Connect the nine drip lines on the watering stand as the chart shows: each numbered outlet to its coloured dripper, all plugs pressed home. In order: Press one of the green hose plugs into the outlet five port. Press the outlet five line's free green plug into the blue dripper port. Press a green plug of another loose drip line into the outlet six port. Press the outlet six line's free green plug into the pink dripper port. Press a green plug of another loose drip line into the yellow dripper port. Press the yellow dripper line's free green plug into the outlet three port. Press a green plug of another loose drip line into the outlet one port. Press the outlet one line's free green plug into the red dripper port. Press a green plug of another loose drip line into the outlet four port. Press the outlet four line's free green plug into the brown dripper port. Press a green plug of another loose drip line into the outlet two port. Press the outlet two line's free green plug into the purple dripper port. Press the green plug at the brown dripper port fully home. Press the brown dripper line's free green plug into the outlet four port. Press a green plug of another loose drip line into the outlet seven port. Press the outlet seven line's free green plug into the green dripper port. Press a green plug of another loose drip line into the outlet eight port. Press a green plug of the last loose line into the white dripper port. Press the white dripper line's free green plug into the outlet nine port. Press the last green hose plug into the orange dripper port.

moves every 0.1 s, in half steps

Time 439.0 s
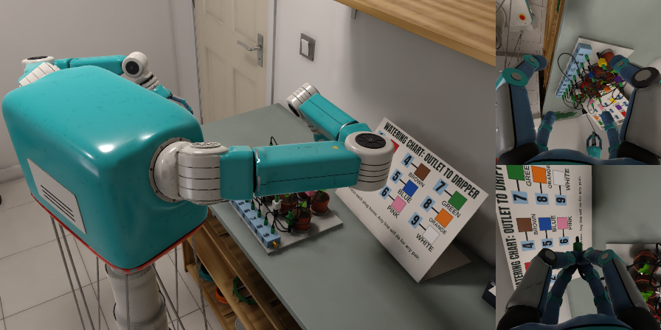C537 R567678499558581494429553546001t500494620i505500619m500509622r491500622e561631432 L444691572551585484502517599099t500556623i556500623m500444623r444500624e345651576

R462448533507502501500e492440538 Le498496499
R472464524504502501500e493456528
R483476514503502500500e493476521
R492486506e498488506
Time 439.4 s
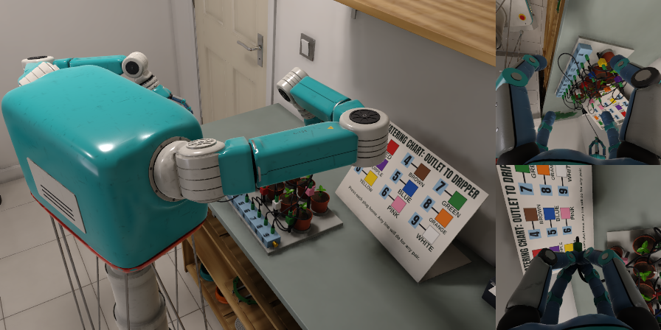C537 R562671504558582496430552549001t500494620i505500619m500509622r491500622e559621438 L444692572551585484502517599099t500556623i556500623m500444623r444500624e345651576

R496494502502500501500
R498496499
hold
R496496499
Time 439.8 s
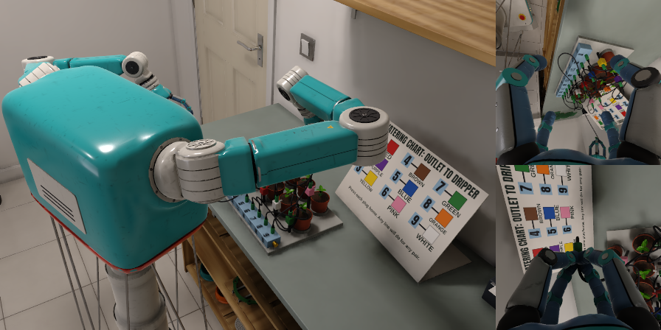C537 R562671504557582496430551549001t500494620i505500619m500509622r491500622e559621438 L444691572551585484502517599099t500556623i556500623m500444623r444500624e345651576

R482488500506502499500e499486502
R465478502513506500500e497476503
R443468503523512501500e495466506
R427462504532516503500e494462508
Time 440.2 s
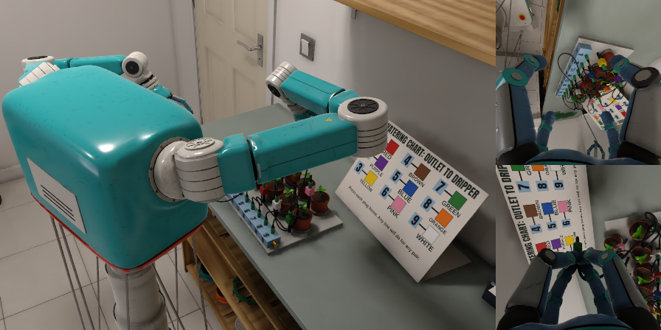C537 R553666505557582503433545559001t500494620i505500619m500509622r491500622e558616439 L444692572551585484502517599099t500556623i556500623m500444623r444500624e345651576

R422460506537518505500e494470508
R424462507542520506500e492470509
R429466511548522511500e491472508
R436472517553524515500
